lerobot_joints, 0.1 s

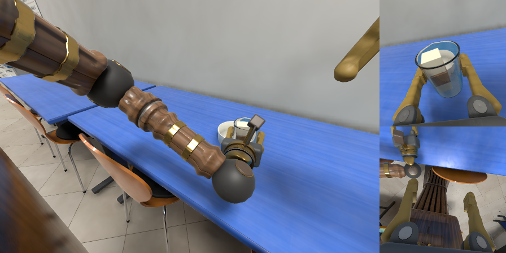R joints 128 12 66 109 122 67 -97, 364 -4 339, 0 0 -100, 0 -100 0, 100. L joints 52 32 78 100 151 -94 -63, 523 189 114, 94 31 -17, 32 -95 5, 69. Torso joints 451. Camera 155 62 366, 62 59 -53, 68 -73 -1
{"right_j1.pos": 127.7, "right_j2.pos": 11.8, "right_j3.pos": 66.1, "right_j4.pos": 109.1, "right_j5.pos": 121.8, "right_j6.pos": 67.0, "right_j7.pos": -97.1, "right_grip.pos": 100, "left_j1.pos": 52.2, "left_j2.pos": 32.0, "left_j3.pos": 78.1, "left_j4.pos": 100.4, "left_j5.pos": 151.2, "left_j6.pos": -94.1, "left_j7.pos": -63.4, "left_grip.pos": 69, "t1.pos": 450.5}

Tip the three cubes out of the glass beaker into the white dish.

{"right_j1.pos": 127.7, "right_j2.pos": 11.8, "right_j3.pos": 66.2, "right_j4.pos": 109.2, "right_j5.pos": 121.8, "right_j6.pos": 67.0, "right_j7.pos": -97.1, "right_grip.pos": 100, "left_j1.pos": 48.2, "left_j2.pos": 24.1, "left_j3.pos": 87.7, "left_j4.pos": 93.2, "left_j5.pos": 152.0, "left_j6.pos": -98.2, "left_j7.pos": -64.8, "left_grip.pos": 59, "t1.pos": 450.2}
